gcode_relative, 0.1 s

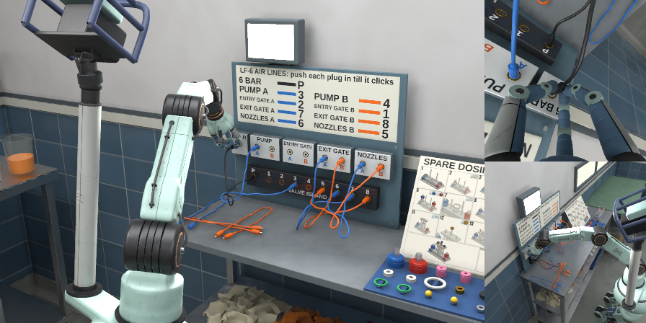R 608 410 1082, 52 13 -85, -25 97 -1, 5, tips 0 -21 145, 3 2 146, -6 1 147. Base. Camera -728 -995 1677, 67 67 -32, 70 -71 -3

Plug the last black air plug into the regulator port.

G91 G1 X1.7 Y0.0 Z-0.5 A-0.3 B1.1 C0.2 S25.3
